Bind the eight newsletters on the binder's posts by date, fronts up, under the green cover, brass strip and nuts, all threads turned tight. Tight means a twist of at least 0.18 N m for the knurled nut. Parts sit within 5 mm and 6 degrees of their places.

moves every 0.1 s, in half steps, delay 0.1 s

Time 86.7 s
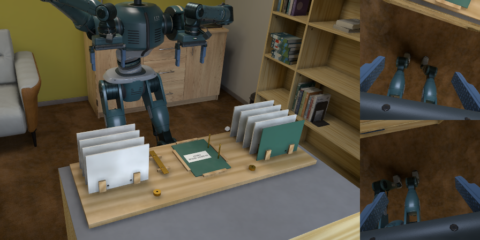C529 R434625571500600499412499452110e368558604 L517623593500600501412500452110e556582655

hold
B503501499
B511503496
B523506492
B534509488
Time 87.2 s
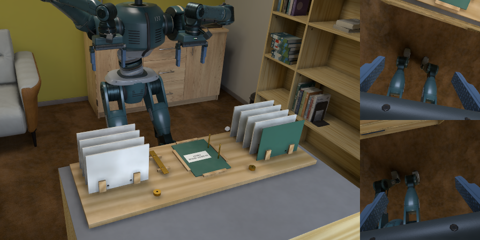C529 R436625568500600499412500453110e371558601 L519623589500600500412500453110e559582651

B544511485
B551513482
B557514480
B561515479
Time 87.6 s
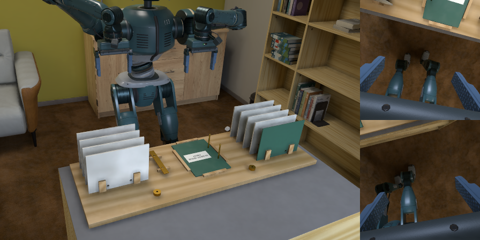C529 R445625552500600499409499458110e381558589 L529623568500600500409500458110e572582628

B562516479
B561516478
B558515479
B554513481
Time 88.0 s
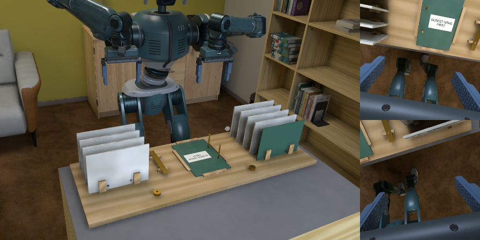C529 R455625531500600499407499464110e394558573 L540623542500600501407500464110e587582599

B548512483
B538510486
B528507490
B517504494
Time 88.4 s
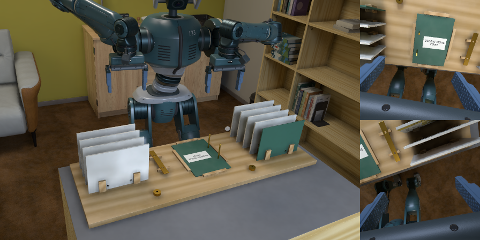C529 R461625517500600499405499468110e401558562 L546624525500600501405500468110e595582580

B507502498
hold
hold
hold
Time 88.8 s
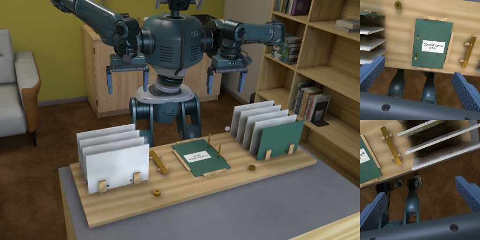C529 R461625517500600499405499468110e402558561 L546623524500600500405500468110e596582578

hold
hold
hold
R503498505503504483460 L504490518496502503500
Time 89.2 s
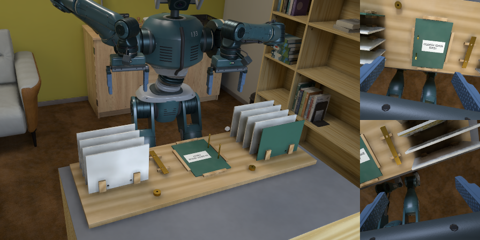C529 R461625516500600499405499468110e402558561 L546623524500600500405500468110e596582578

R508496509505508464460 L507478537495504507500
R513490512509512445460 L512464559492506512500
R517486513511516433460 L516456572488508513500
R519486513514518428460 L520452578489508515500
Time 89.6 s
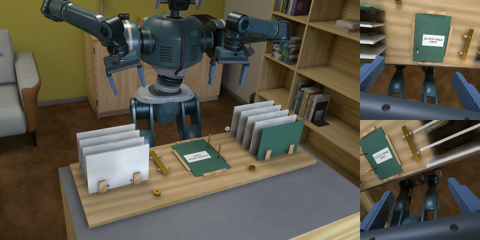C529 R464623519538593503410538477080e386574566 L549616535493600494404491473110e607581588

R521486512518518427460 L518450580489508516500
R523486512520518429465 L518450582489508516500
R521486512522518428500 L518450582489508515500
R521488514527518429500 L519450584489510515500e542500577
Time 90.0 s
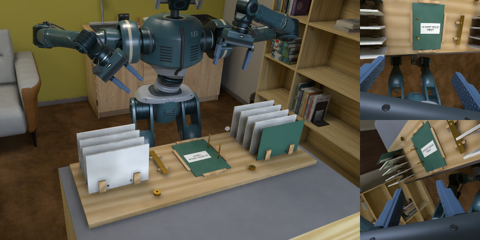C529 R469621522582557507443582497044e374604572 L553605553480597485405478480110e619582603

R519492513531518431500 L518450582489510515500
R520494510536518434500e505620546 L518452580491508516500
R520496508540520437500 L517456574491508514500
R523498504548520444500 L514464558492506512500
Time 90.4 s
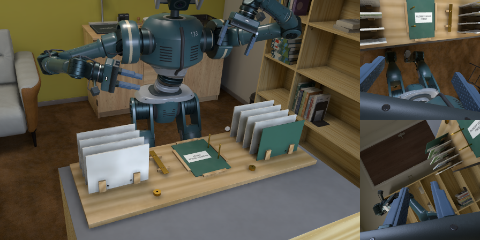C529 R473619524600509502491596527036e375632582 L557595570469592478407466489110e626583620

R524500499553518449500 L508474539495504507500
R531502494560514453500 L504486520
R537506491565510458500 L501496506500502502500
R545508489569502466500e520530496
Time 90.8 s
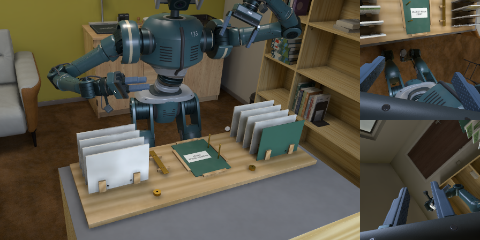C529 R479620524597478488524576560036e380645588 L558591576465591477408463491110e627584624

R553512489572496471500
R559512490573490475500
R564512493573484477500
R569512496572480484500
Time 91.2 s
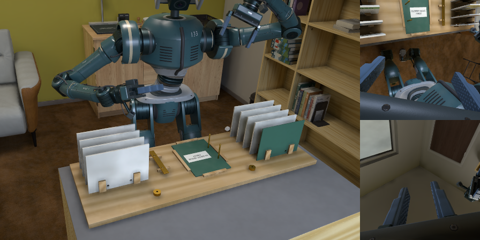C529 R492622522591467477533526591036e385651585 L558591576465591477408462491110e627585624

R573512500573476485500
R574512504573474489500
R573512506572474492500
R573510508572474494500
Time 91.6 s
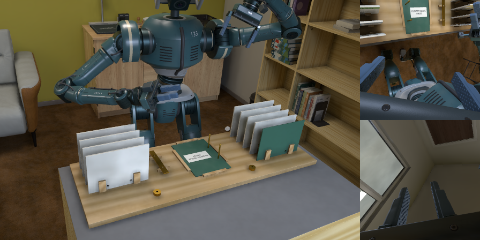C529 R510625522593472476513463592036e393652569 L558591576465591477408462491110e627585624

R576510511573474496500
R574508514573474500500
R574508514574474502500
R576508513574478504500
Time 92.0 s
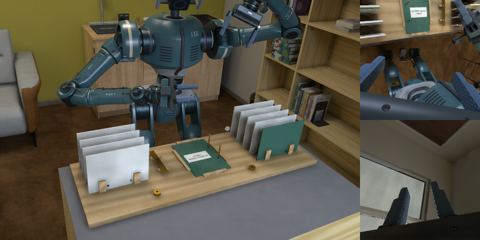C529 R527627525597483481497419559036e402648554 L558591576465591477408462491110e627585624

R580508515575480507500
R583508518574480512500e567470436
R586510520575482516500e576470440
R586514524573486520500e583470445
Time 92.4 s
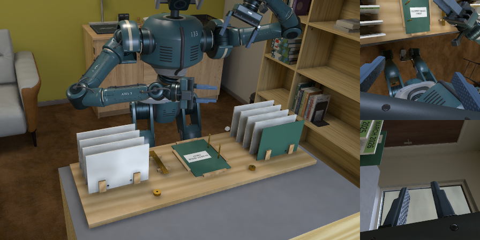C529 R546630529599500490500400504036e417642540 L558591576465591477408462491110e627585624

R587514525572488524500e588468452
R587514527571492529500e594468459
R584516532570494533500e598470468
R578518535569496537500e601466476
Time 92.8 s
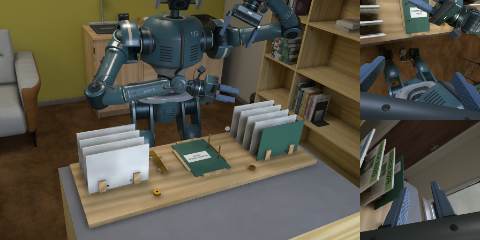C529 R565633535597524502522415452036e438636531 L558591576465591477408462491110e627585624

R575516536566498542500e603464484
R567514540562500545500e605464493
R562514543560504547500e602464502
R555520542559508551500e602462510
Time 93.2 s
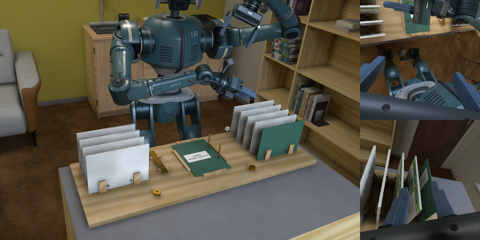C529 R580637544585550519542458420036e461628529 L558591576465591477408462491110e627585624

R548534537553508551500e593470518
R536560527538508539500
R524584516524508528500
R511584506511504514500
